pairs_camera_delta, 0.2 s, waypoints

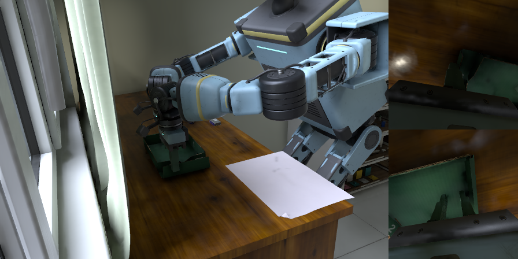R -100 48 1151, 6 92 38, -34 -34 88, 29. L -55 107 935, 8 94 34, -34 -30 89, 0. Base. Camera 492, -6 -92 -38

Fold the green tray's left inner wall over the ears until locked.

R: position x=+2 y=+12 z=+6 rotation rx=+0.2 ry=+0.1 rz=-0.3 grip=+1 | L: position x=-4 y=-16 z=-1 rotation rx=+0.2 ry=+0.1 rz=+0.0 grip=+12 | base forward=+0 left=+0 turn_left=+0.0
